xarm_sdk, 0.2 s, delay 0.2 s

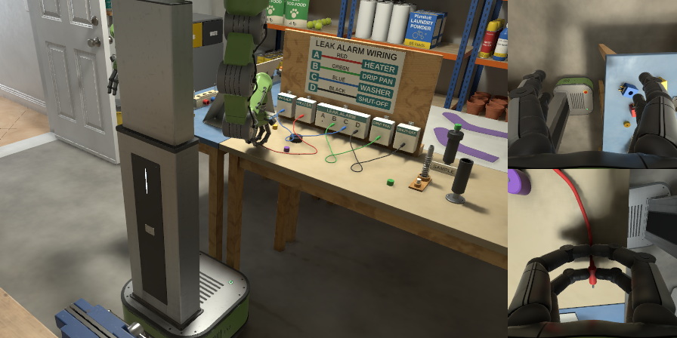R 326 -96 22, 0 0 -100, -99 13 0, 0, tips 18 -8 131, 18 5 130, -18 10 129, -18 -11 129. L 235 589 129, 0 0 -100, 100 -7 0, 126, tips 18 74 147, 18 -74 147, -18 -74 147, -18 74 147. Base. Camera -1020 -1007 746, 73 50 -46, 58 -81 5
right.set_servo_cartesian([326.1, -95.9, 22.2, 179.9, -0.1, -97.6])
right.set_gripper_position(0)
right.move_thumb(18.5, -7.6, 130.6)
right.move_index(18.4, 5.3, 130.4)
right.move_middle(-18.4, 10.1, 129.1)
right.move_ring(-18.4, -10.7, 129.2)
left.set_servo_cartesian([235.0, 588.8, 128.9, -180.0, -0.1, 86.3])
left.set_gripper_position(850)
left.move_thumb(18.4, 74.0, 146.6)
left.move_index(18.4, -74.1, 146.5)
left.move_middle(-18.4, -74.1, 146.5)
left.move_ring(-18.4, 74.1, 146.5)
base.move(0.0, 0.0, 0.0)

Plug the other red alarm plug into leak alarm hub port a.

right.set_servo_cartesian([341.2, -124.8, 39.6, 180.0, 0.2, -106.8])
right.move_thumb(18.5, 9.1, 117.6)
right.move_index(18.4, -20.6, 109.3)
right.move_middle(-18.4, -13.8, 112.0)
right.move_ring(-18.4, 13.1, 112.8)
